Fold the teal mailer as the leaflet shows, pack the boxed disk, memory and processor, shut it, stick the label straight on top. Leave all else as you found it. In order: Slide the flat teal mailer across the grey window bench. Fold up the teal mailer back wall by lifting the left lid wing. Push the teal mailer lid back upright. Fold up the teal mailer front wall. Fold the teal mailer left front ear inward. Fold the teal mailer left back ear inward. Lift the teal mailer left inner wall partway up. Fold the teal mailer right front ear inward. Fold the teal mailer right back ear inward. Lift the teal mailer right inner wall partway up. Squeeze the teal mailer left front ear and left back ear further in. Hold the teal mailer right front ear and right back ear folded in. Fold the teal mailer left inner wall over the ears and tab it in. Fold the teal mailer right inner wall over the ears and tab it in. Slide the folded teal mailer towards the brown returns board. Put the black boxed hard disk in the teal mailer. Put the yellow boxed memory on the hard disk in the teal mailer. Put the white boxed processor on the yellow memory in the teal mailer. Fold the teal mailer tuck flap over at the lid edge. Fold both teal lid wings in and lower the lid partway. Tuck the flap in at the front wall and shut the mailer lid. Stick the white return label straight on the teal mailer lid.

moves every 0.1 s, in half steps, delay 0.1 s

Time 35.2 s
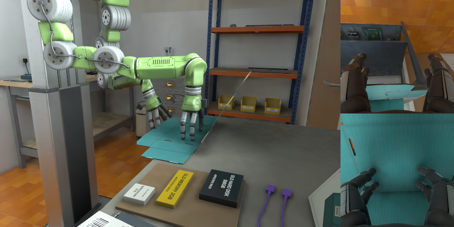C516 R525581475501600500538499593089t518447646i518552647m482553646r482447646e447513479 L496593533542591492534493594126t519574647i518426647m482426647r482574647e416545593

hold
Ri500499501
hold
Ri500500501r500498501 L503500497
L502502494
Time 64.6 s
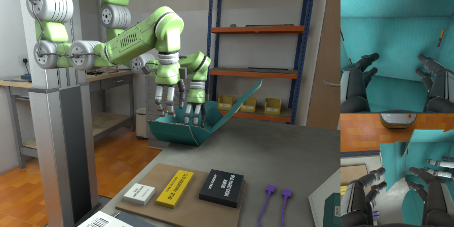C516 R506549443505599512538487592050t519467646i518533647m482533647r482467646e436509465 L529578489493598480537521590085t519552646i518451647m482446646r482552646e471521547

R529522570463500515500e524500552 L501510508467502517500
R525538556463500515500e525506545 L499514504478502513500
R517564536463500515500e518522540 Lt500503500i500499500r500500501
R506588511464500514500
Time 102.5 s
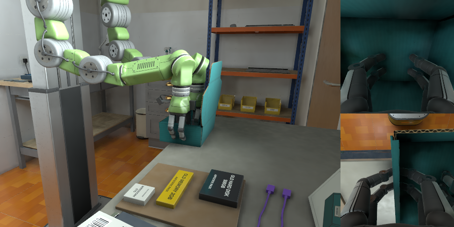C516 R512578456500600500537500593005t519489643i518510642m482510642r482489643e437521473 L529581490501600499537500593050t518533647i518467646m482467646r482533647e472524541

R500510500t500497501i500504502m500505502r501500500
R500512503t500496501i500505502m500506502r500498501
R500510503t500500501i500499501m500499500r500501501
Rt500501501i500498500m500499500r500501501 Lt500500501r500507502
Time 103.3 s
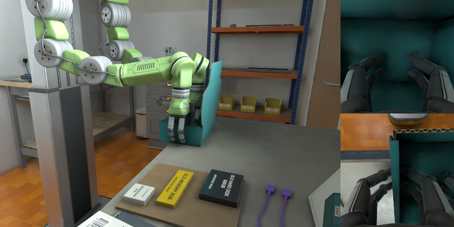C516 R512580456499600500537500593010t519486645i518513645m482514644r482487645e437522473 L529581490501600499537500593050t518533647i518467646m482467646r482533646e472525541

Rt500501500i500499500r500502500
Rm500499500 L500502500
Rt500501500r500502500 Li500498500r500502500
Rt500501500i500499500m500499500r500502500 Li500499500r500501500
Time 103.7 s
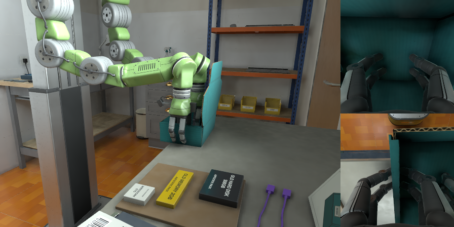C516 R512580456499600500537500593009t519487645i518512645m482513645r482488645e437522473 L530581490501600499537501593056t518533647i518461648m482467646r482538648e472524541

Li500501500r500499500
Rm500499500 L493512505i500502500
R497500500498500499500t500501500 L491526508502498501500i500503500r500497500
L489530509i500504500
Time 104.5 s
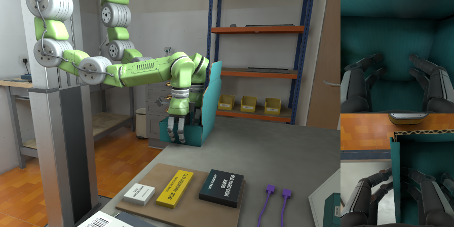C516 R511580456500600500537500593009t519488645i518513645m482513645r482488645e436522473 L530581490501600499536500593056t518532646i518461646m482469646r482537646e471525542

Rt500501500 Lm500502500
hold
R497500500m500498500r500502499
Ri500498499
R497500500t500501500r500502499
hold
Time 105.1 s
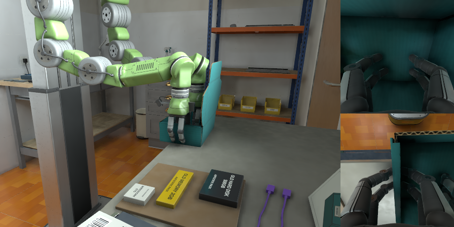C516 R511580456500600500537500593008t519488645i518512645m482512645r482489645e436522473 L530581490501600499536500593056t518532646i518460646m482472646r482536646e471525541

hold
hold
Rr500501500 Lt500495500i500511500m500503500r500492500
Ri500499500m500499500 Lt500492499i500514499m500507499r500489499
Rt500499500i500501500m500501500r500499500
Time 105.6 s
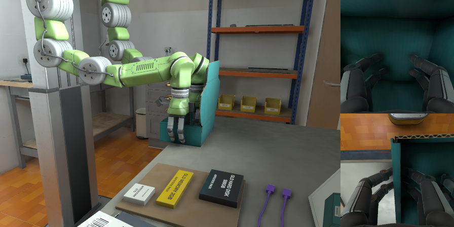C516 R511580456500600500537500593008t519489645i518512645m482513646r482489645e436522473 L530581490501600499536500593055t518532646i518461646m482474645r482535646e471525541

Rt500498500i500502500m500502500r500498500 Lt501495499m500502499
Rt500497500i500503500m500503500r500497500 Lt501498500i500507500m500497500r500498500
Rt500497500i500503500m500503500r500497500 Lt500501501i500503501m500494501r500501501
Rt500493500i500507500m500507500r500492500 Lm500494501r500502501
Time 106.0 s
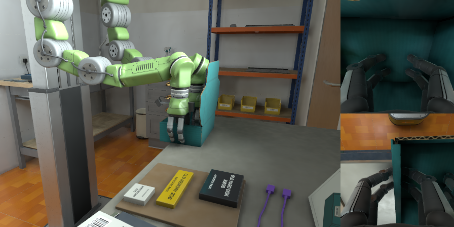C516 R511580456500600500537500593011t519487645i518514646m482514646r482487646e436522473 L529581491501600500536500593044t518528645i518468644m482477645r482528645e471525541

Rt500492501i500507501r500492501 Lt500502501i500500501m500494501r500503501
Rm500506501r500493501 Lt500502501
Ri500503501r500496501 Lm500495501r500504501
Rt500498500 Lt500503502i500499502
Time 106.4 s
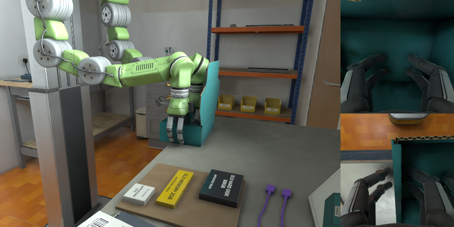C516 R511580456500600500537500593027t519478646i518522647m482522646r482479646e436522473 L529581490501600500536500593044t518529645i518469645m482473645r482528645e471525541

Ri500501500 Li500498502
Rr500499500
Lt500503501m500496501r500504501
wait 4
R502500501
hold
hold
R503466500i500501500m500501500r500499500
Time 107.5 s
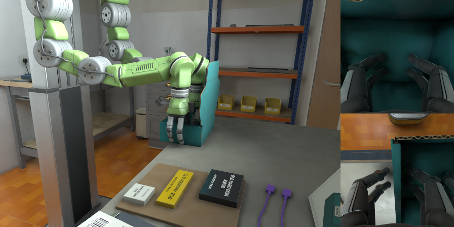C516 R511580456500600500537500593030t519477646i518523647m482522647r482477647e436522473 L529581490501600500536500593044t518530645i518469645m482471645r482529645e471525541

R503432500t500499500
R506412500i500501500
R501420496m500501500
R496440480
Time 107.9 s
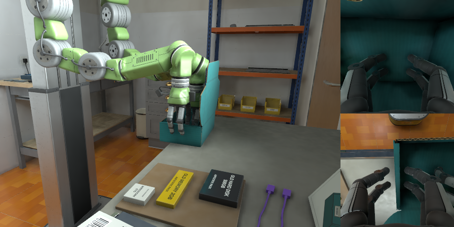C516 R512566456500600499536500593031t519476646i518523647m482523647r482476647e438515473 L529581490501600499536500593044t518530645i518469645m482471645r482529645e471525541

R489468467 L492520509
R489500472 L491486511
R495522488 L490448512
R497526500 L492410509t500502501m500497501r500502501
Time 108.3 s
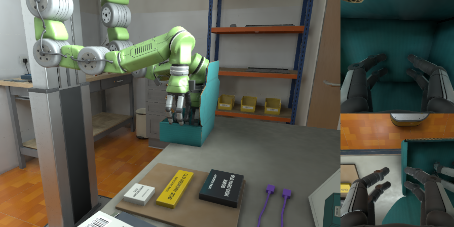C516 R510562451500600500537500593032t519476646i518524647m482524647r482476647e437514471 L528580491500600500536500593048t518532646i518467646m482469646r482532646e470524542

R496520505 L493398515t500500501m500500501
R493526505 L501418535i500501500r500499500
R495530503i500503501 L513446559t500498500i500503500m500502500r500497500
R494532500i500504502m500504502 L523474581t500496499i500505499m500505499r500495499
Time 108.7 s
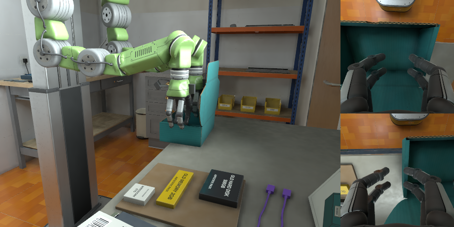C516 R511564451502600500537499593029t519476646i518521645m482521645r482476647e437515471 L528562496501600499536500593049t518532647i518467647m482468647r482533647e470518545

Ri500505503 L526494583i500502500m500503499r500498500
Ri500506504m500506503 L520516557i500503500m500504500r500497500
Ri500507505m500507504 L509530521t500493498i500510498m500510498r500490498
Ri500508505m500508504 L502536501t500498500i500503500m500502500r500497500
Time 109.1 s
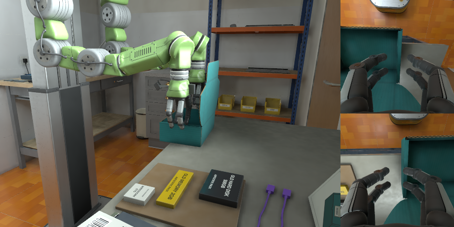C516 R511564451502600501537499593028t519476646i518520644m482520644r482476647e437515471 L532561510500600499536501593042t518529646i518470646m482472646r482529646e470519550

Ri500509505m500509504 L498538496t500494499i500508498m500508498r500492498
R493530499i500510505m500509504 L500538497t500501501i500499501m500499501r500501501
Ri500510505m500510504 L501538496t500499500i500503500m500503500r500497500
Ri500510505 L501538498t500491498i500513497m500513497r500487497
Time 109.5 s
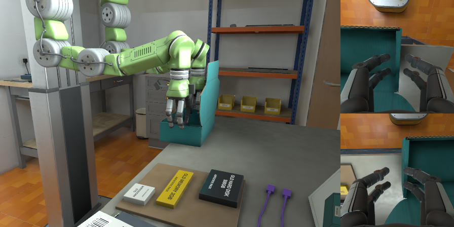C516 R511563451502600501536499593029t519476646i518521645m482521645r482476647e437515470 L532569510500600500536500593030t518523645i518477645m482478645r482522645e469523551

Ri500510505m500510504e496512505 L501536498t500500501i500499501m500499501r500501501e499522502
Ri500511504 L501524498t500494499i500509498m500509498r500491498
Ri500511504m500510503 Lt500503501i500494502m500494502r500506502
Rm500511503 Lt500502501
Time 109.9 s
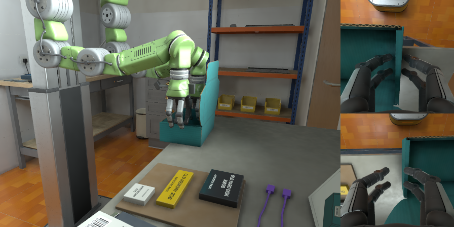C516 R511563451502600501536498593030t519476646i518522646m482522646r482476647e437515470 L532576510500600500536500593023t518520646i518482645m482483645r482518645e469527551

Ri500512504 Lt500500501i500499502m500499502r500501502
Rm500511503 Lt500497501i500503501m500503501r500497501
Rm500511503 Lt500496500
Ri500512504 Lt500495500i500505500m500505500r500495500
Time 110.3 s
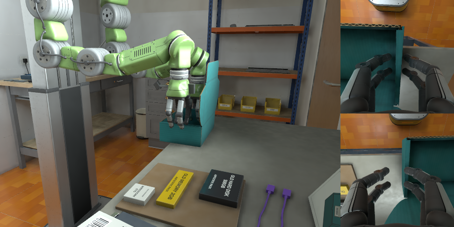C516 R511563451502600501536498593031t519476646i518523646m482523646r482476647e437515470 L532576510500600500536500593021t518519647i518482647m482483647r482518647e469527551

Rm500511503 Lt500495500i500505500m500505500r500495500
Ri500513504m500512503 Lt500495500i500505500m500505500r500495500
Lt500495500i500505500m500505500r500495500
Lt500495500i500505500m500506500r500499500
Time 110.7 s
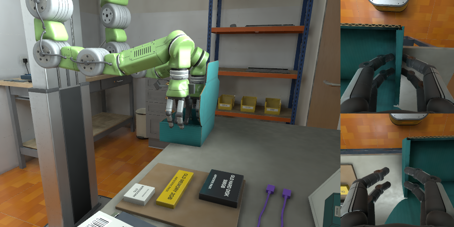C516 R511563451502600501536498593031t519476646i518523646m482523646r482476647e437515470 L532575510500600500536500593011t518514647i518487647m482488647r482513647e469527551

Lt500501500i500505500m500501500
Rm500512503 Lt500495498i500506497m500507497r500492497
Lt500485493i500518491m500520490r500478490
Ri500513505 Lt500476488i500529483m500530482r500467482
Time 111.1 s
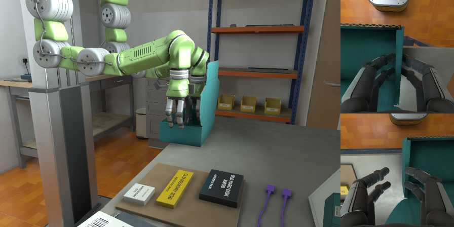C516 R511563450502600501536498593031t519476646i518524646m482524646r482476647e437515470 L532575510500600500536500593007t518513647i518490647m482490647r482513647e469527551

Lt500475486i500532480m500533479r500465478
hold
Li500532480m500533479
Ri500514504m500512503 Lr500467479
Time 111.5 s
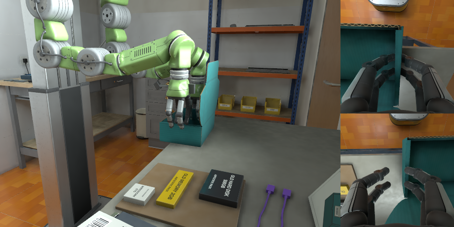C516 R511563450501600501537498593032t519476646i518524646m482524647r482476647e437514470 L532576510500600500536500593003t518510646i518491646m482491646r482510646e469527551

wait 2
R520504496 L514498493
R540480487m500512503 L526498488
R540476487 L534498485
Ri500495499m500496499 L530498489
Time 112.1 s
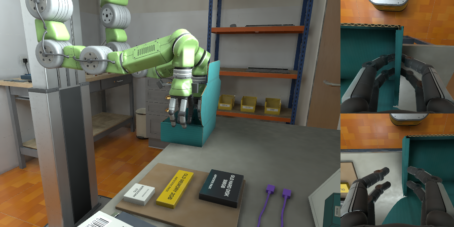C516 R516561449500600501536499593043t519476646i518535650m482534649r482476647e443511469 L536576508500600500536500593003t518510646i518491646m482491646r482510646e472525549

Ri500489497m500491497 L515496495
Ri500489497m500490498
hold
R499498502i500497499m500497499
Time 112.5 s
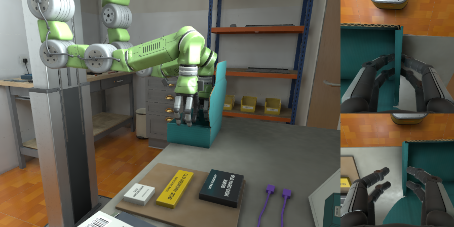C516 R517560448500600500537500593035t519476646i518527648m482527647r482476647e443511469 L539575507500600500536500593003t518510646i518491646m482491646r482510646e474524548

hold
hold
L499500502
L497498503
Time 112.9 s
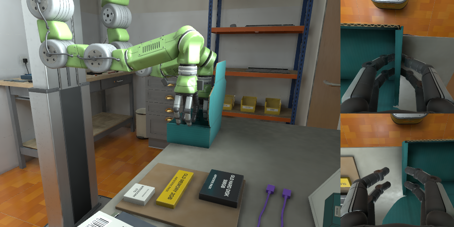C516 R517560448500600500537500593032t519476646i518524647m482524646r482476647e443511469 L539576507500600500536500593003t518510646i518491646m482491646r482510646e474524548

hold
hold
hold
hold
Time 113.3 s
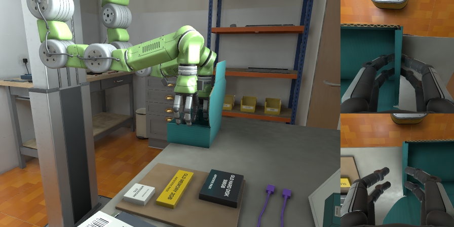C516 R517560448500600500537500593032t519476646i518524647m482524646r482476647e443511469 L539575507500600500536500593003t518510646i518491646m482491646r482510646e474524548

B503499500
B511496500
B523492499
B534488498
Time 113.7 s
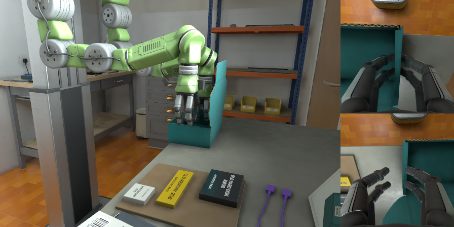C516 R518559447500600499537501593032t519476646i518524647m482524646r482476647e444511468 L540575506500600500536500593003t518510646i518491646m482491646r482510646e475524547

L505504494502500501500 B542485498
B547483498
B547483498
B543484498
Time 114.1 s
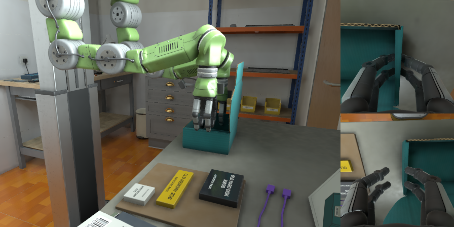C516 R532560433500600500537500593032t519476646i518524647m482524646r482476647e457511456 L555576492500600500537500593003t518510646i518491646m482491646r482510646e488524536

B535487499
B525491499
B512496499
hold
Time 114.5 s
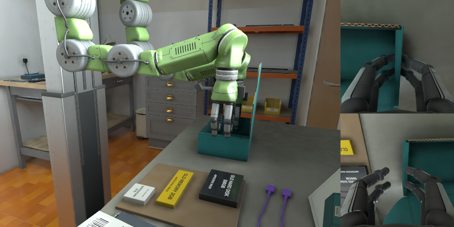C516 R543560423500600500538500593032t519476646i518524647m482524646r482476647e468511445 L565576481500600500537500593003t518510646i518491646m482491646r482510646e500524524

hold
hold
hold
hold
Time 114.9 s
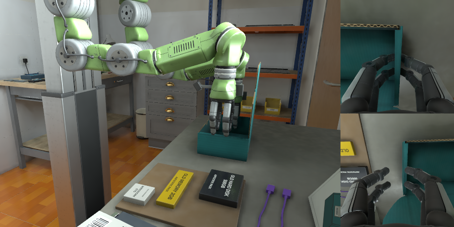C516 R541559424500600499537501593032t519476646i518524647m482524646r482476647e468511445 L564575483500600500537500593003t518510646i518491646m482491646r482510646e500524524

hold
hold
hold
hold
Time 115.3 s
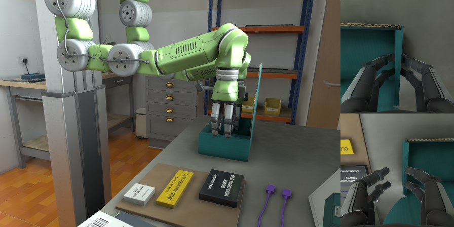C516 R542560423500600500538500593032t519476646i518524647m482524646r482476647e469511445 L565576482500600500537500593003t518510646i518491646m482491646r482510646e501524524

hold
Lt500484493i500523488m500523488r500477489
Lt500496499i500506498m500506498r500494498
Lt500501500i500499500m500499500r500501500
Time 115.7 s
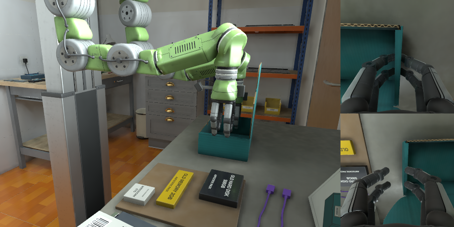C516 R542560424500600500538500593032t519476646i518524647m482524646r482476647e469511445 L565575482500600500537500593004t518511646i518491646m482491646r482511646e501524524

Lt500501500i500499500m500499500
Lt500501499i500498499m500499499r500501499
Lt500502499m500498499r500502499
Lt500507500i500492500m500492500r500506500
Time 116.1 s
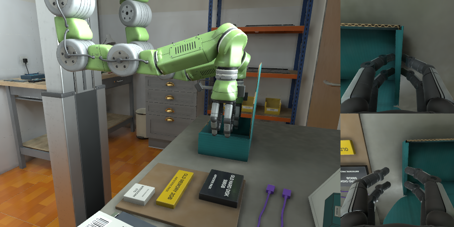C516 R542560424500600500538500593032t519476646i518524647m482524646r482476647e469511445 L565576482500600500537500593009t518513646i518488646m482488646r482513646e501524524

Lt500512500i500487500m500484500r500513500
Li500487500m500487500
Li500492500m500492500
Lt500502500
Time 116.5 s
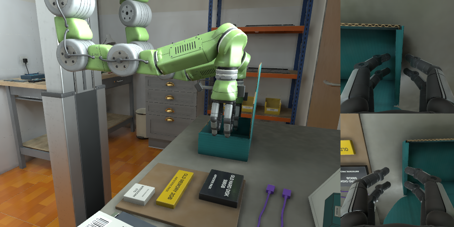C516 R542560423500600500538500593032t519476646i518524647m482524646r482476647e469511445 L565576482500600500537500593034t518525646i518475646m482475646r482525646e501524524

hold
R496498502500496500500t500497500i500503500m500503500r500496500 L499486502
R489492501500482500500 L499452502
R480488501500468500500t500496500i500504500m500504500r500496500 L499420504t500501500i500498500m500499500r500501500
R477486502500460500500t500495500i500505500m500505500r500496500 L501406511496500502500
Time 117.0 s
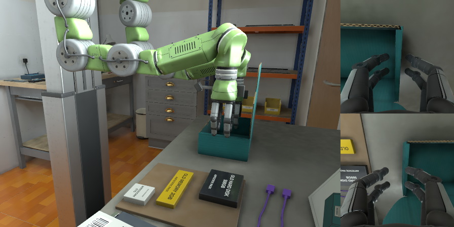C516 R541560424500600500533500594036t519474646i518526647m482526646r482474647e468511445 L565572482500600500537500593035t518525646i518475646m482474646r482526646e501522524

R477488502500460500500 L506410524490500505500t500504500i500496500m500496500r500503500
R479488500500460500500t500495500i500506500m500506500r500494500 L517420544479500509500r500503500
R480488499500460500500i500503500m500504500r500496500 L526430562474500512500t500504500i500496500m500496500r500504500
R482490493500460500500t500494500i500506500m500507500r500493500 L531436572471500512500t500504500i500496500m500496500r500504500
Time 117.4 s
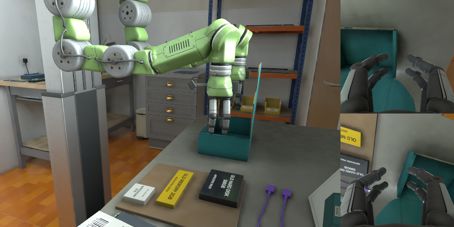C516 R536557423500600500502500600048t519468646i518532647m482532646r482468647e464512446 L567552488496599490537511592042t518529646i518471646m482471646r482529646e504511529

R486490485500460500500t500497500i500503500m500503500r500496500 L529436573471500512500t500504500i500496500m500496500r500504500
R488494477500460500500t500493500i500507500m500507500r500493500 L528436572470500514500t500505500i500495500m500495500r500505500
R489496470500460500500t500497500i500504500m500503500r500497500 L523442562472500511500
R493498459500462500500t500493500i500508500m500508500r500493500 L512466535485500505500
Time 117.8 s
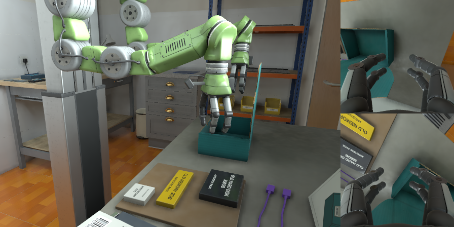C516 R534555420501600500473500596060t519462646i518537647m482538646r482462647e463513444 L573539502488594469535533588052t518534646i518466646m482466646r482534646e509501539

R495500451500460500500t500497500i500503500m500503500r500497500
R497502442500460500500t500493500i500508500m500508500r500492500 L497498500500500500500
R498506438500460500500t500497500i500503500m500503500r500497500
R501506438498460499500t500493500i500508499m500508500r500492500 Le500474500
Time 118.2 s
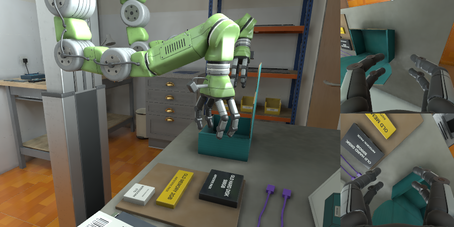C516 R534556409500600500447500585072t519456646i518544647m482544647r482456647e466514439 L574536505486593465534538586055t518536646i518465646m482465646r482535646e510500540

R501508438498460499500t500497500i500503499m500503500r500497500 Le500474500
R501512438498462499500t500493500i500508500m500508500r500492500 Le498478499
R500518439498460499500t500497500i500503500m500503500r500497500
R499524441498460499500t500493500i500507500m500507500r500492500
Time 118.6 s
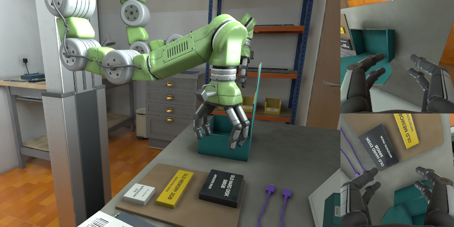C516 R535558396500600500426500567085t519449646i518551647m482551647r482450647e469516432 L574536505486593465534537586055t518536646i518465646m482465646r482535646e509497540

R499532441498460499500t500498500i500502500m500502500r500498500
R499538441498460499500t500494500i500507500m500507500r500493500
R498536448498466499500t500493500i500507500m500507500r500493500
R496520470498480499500
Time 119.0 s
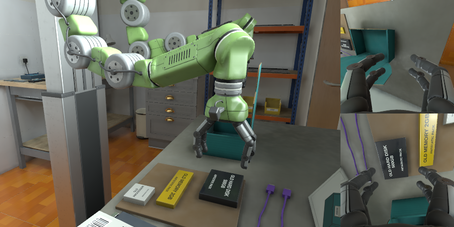C516 R535566384500600501410500543096t519444647i518556647m482556647r482444647e472518425 L574536505487593465534537586055t518536646i518465646m482465646r482535646e509498540

R497504492
hold
R497498503
hold
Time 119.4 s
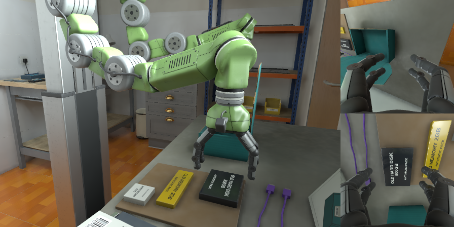C516 R535567381501600500407500538105t519439646i518560647m482560647r482439647e472518425 L574536505487593465534537586055t518536646i518465646m482465646r482535646e509497540

hold
L498498499
R496498502 L497496500
hold
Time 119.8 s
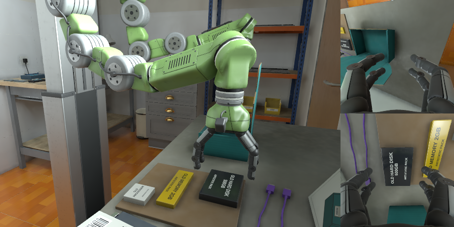C516 R535567381501600500407501538106t519439646i518560647m482560647r482439647e471519425 L574536505486593465534537586055t518536646i518465646m482465646r482535646e509497540

hold
hold
R498520499
R498538496500502500500
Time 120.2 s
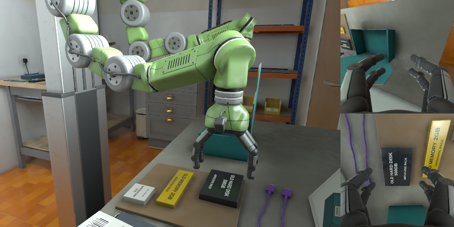C516 R534567382501600500407501538106t519439646i518560647m482560647r482439647e471519425 L574536505487593465534537586055t518536646i518465646m482465646r482535646e509497540

R495544496
R497534497
R497532500
R499526502
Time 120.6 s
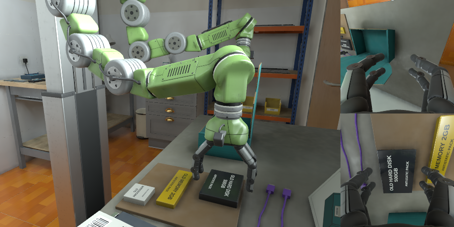C516 R534575381500600500408500539106t519439646i518560647m482560647r482439647e471521425 L574536505486593465534537586055t518536646i518465646m482465646r482535646e509497540

R497516503
hold
hold
Rt500505500i500498500m500498500r500501499
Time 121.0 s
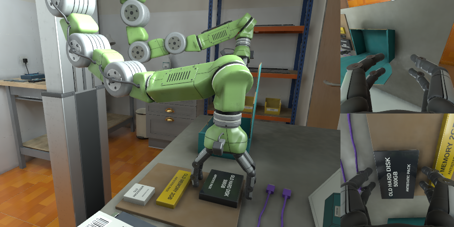C516 R534579381500600500408500539106t519439646i518560647m482560647r482439647e470523425 L574536505486593465534537586055t518536646i518465646m482465646r482535646e509497540

Rt500508500i500495500m500496500r500503499
Rt500506500m500496500r500504500
Ri500495500m500496500r500505500
Ri500495500m500496500r500505500
